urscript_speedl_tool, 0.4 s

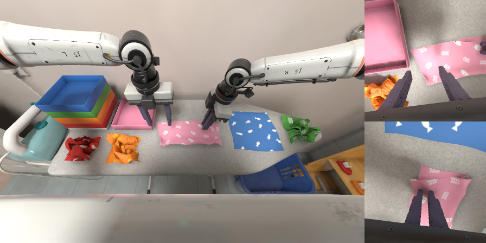R 101 448 295, -20 98 0, 1 0 -100, 13. L -87 383 267, 4 100 -1, 100 -4 0, 65. Base. Head 0 55. Camera 1345, 0 82 57, 100 0 0

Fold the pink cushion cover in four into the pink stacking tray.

speedl(in_tool([0.011, 0.000, 0.003, 0.00, 0.00, 0.00]), a=5) # right
rq_move(228) # right
speedl(in_tool([0.000, 0.000, 0.000, 0.00, 0.00, 0.00]), a=5) # left
rq_move(126) # left
set_base([0.000, 0.000, 0.000])
set_head([0.00, 0.00])
